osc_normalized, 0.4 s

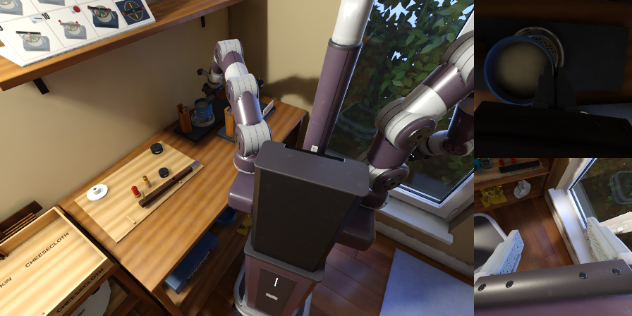R 299 -278 252, 56 38 -73, 80 -46 38, 94. L 491 586 159, 16 39 -91, 93 -37 1, 6. Base. Camera -496 14 848, 65 27 -71, 37 -93 -2

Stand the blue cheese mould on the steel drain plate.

[-0.002, 0.000, 0.001, 0.000, 0.000, 0.000, -1.00, 0.010, 0.006, -0.002, 0.000, 0.000, 0.000, 1.00, 0.000, 0.000, 0.000]
